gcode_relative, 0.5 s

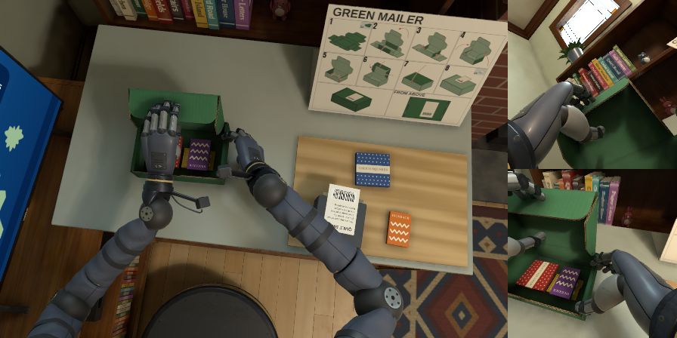R 613 -21 242, 0 58 -82, 100 -3 -2, 81, tips 19 1 125, 23 97 125, 4 96 125, -13 96 121, -28 97 106. L 661 92 344, 90 2 -44, -44 -1 -90, 53, tips 15 -14 125, 21 -81 125, 4 -84 126, -13 -80 122, -27 -82 109. Base. Camera 351 -127 1214, 24 3 -97, 11 -99 0

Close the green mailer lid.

T1 G91 G1 X0.0 Y0.0 Z0.0 A0.0 B0.0 C0.0 S81.2
T1 M100 (thumb) 0.0 -1.0 0.3
T2 G91 G1 X-8.2 Y0.4 Z22.4 A0.0 B0.0 C0.0 S38.5
T2 M100 (index) -0.8 2.7 -0.2
T2 M100 (middle) -0.1 4.5 -1.5
